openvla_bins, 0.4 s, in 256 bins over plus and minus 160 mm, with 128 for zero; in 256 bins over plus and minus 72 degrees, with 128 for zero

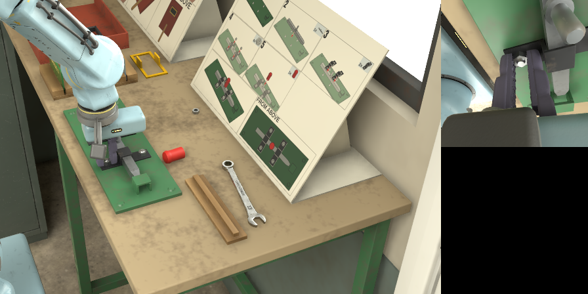R -210 20 1173, -2 80 61, 93 -20 29, 12. Camera 1667, 2 -80 -60

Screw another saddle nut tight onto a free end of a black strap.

129 126 131 127 190 176 0
